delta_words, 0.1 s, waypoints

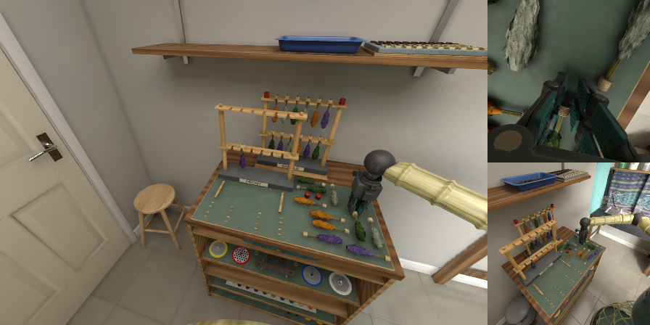R 452 609 503, 0 100 0, 96 0 -27, 16. Camera 649, 0 60 80, 100 0 0

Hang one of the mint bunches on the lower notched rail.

R left 38 up 55 away 10 tipaway 7 cw 8 tipright 1 close 2
